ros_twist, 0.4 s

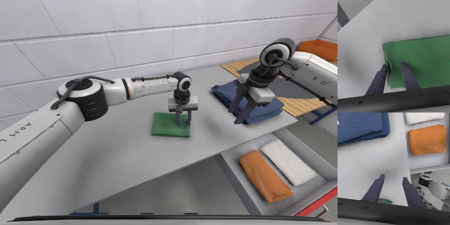R 468 -289 952, 0 0 -100, -100 -4 0, 54. L 516 -85 835, -1 -15 -99, 5 99 -15, 40. Base. Head 0 48. Camera 149 0 1328, 67 0 -74, 0 -100 0

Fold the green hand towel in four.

right_twist: {linear: {x: 0.000, y: 0.000, z: 0.000}, angular: {x: 0.00, y: 0.00, z: 0.00}}
right_gripper: {position: 0.054}
left_twist: {linear: {x: -0.007, y: -0.079, z: 0.005}, angular: {x: -0.10, y: 0.00, z: 0.00}}
left_gripper: {position: 0.040}
cmd_vel: {linear: {x: 0.000, y: 0.000}, angular: {z: 0.000}}
head: {pan: 0.00, tilt: 0.00}
